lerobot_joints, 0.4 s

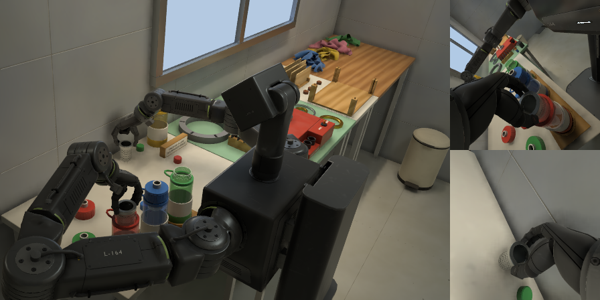R joints 82 40 -85 57 95 -51 -17, 689 -272 866, 0 0 -100, 87 50 0, 46, tips 12 8 104, 20 67 106, 5 66 106, -8 34 56, -18 33 51. L joints 101 63 -85 130 122 -65 -30, 345 117 1001, -1 -1 -100, 9 100 -1, 44, tips 12 -10 104, 20 -66 105, 6 -66 105, -8 -35 47, -18 -35 43. Torso joints 636. Base. Camera -254 817 1736, 39 -77 -51, -85 -52 13
{"right_j1.pos": 82.1, "right_j2.pos": 40.4, "right_j3.pos": -84.9, "right_j4.pos": 57.2, "right_j5.pos": 94.7, "right_j6.pos": -50.6, "right_j7.pos": -16.8, "right_grip.pos": 57, "right_thumb_x.pos": 12.4, "right_thumb_y.pos": 7.8, "right_thumb_z.pos": 104.4, "right_index_x.pos": 20.2, "right_index_y.pos": 67.3, "right_index_z.pos": 105.6, "right_middle_x.pos": 5.2, "right_middle_y.pos": 65.9, "right_middle_z.pos": 105.6, "right_ring_x.pos": -8.4, "right_ring_y.pos": 33.9, "right_ring_z.pos": 56.0, "right_little_x.pos": -18.1, "right_little_y.pos": 32.8, "right_little_z.pos": 50.6, "left_j1.pos": 101.2, "left_j2.pos": 62.7, "left_j3.pos": -85.1, "left_j4.pos": 129.8, "left_j5.pos": 121.7, "left_j6.pos": -65.0, "left_j7.pos": -29.8, "left_grip.pos": 54, "left_thumb_x.pos": 12.3, "left_thumb_y.pos": -9.6, "left_thumb_z.pos": 104.5, "left_index_x.pos": 20.1, "left_index_y.pos": -66.0, "left_index_z.pos": 105.4, "left_middle_x.pos": 5.5, "left_middle_y.pos": -66.0, "left_middle_z.pos": 105.2, "left_ring_x.pos": -8.3, "left_ring_y.pos": -35.5, "left_ring_z.pos": 46.8, "left_little_x.pos": -18.1, "left_little_y.pos": -34.7, "left_little_z.pos": 42.7, "t1.pos": 635.7, "forward.pos": 0.0, "left.pos": 0.0, "turn_left.pos": 0.0}

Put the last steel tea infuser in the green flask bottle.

{"right_j1.pos": 84.3, "right_j2.pos": 43.1, "right_j3.pos": -84.4, "right_j4.pos": 62.9, "right_j5.pos": 94.4, "right_j6.pos": -53.4, "right_j7.pos": -15.2, "right_grip.pos": 35, "right_thumb_x.pos": 13.6, "right_thumb_y.pos": 27.7, "right_thumb_z.pos": 102.2, "right_index_x.pos": 19.1, "right_index_y.pos": 57.2, "right_index_z.pos": 103.8, "right_middle_x.pos": 5.2, "right_middle_y.pos": 57.8, "right_middle_z.pos": 103.1, "right_ring_x.pos": -8.4, "right_ring_y.pos": 33.9, "right_ring_z.pos": 53.0, "right_little_x.pos": -17.1, "right_little_y.pos": 32.8, "right_little_z.pos": 48.1, "left_j1.pos": 99.9, "left_j2.pos": 63.1, "left_j3.pos": -85.7, "left_j4.pos": 130.6, "left_j5.pos": 120.1, "left_j6.pos": -63.9, "left_j7.pos": -30.1, "left_grip.pos": 56, "left_thumb_x.pos": 12.0, "left_thumb_y.pos": -8.4, "left_thumb_z.pos": 104.5, "left_index_x.pos": 20.3, "left_index_y.pos": -67.1, "left_index_z.pos": 105.4, "left_middle_x.pos": 5.3, "left_middle_y.pos": -67.1, "left_middle_z.pos": 105.2, "left_ring_x.pos": -8.4, "left_ring_y.pos": -35.6, "left_ring_z.pos": 46.5, "left_little_x.pos": -17.7, "left_little_y.pos": -34.3, "left_little_z.pos": 43.0, "t1.pos": 635.8, "forward.pos": -0.1, "left.pos": 0.0, "turn_left.pos": 0.0}
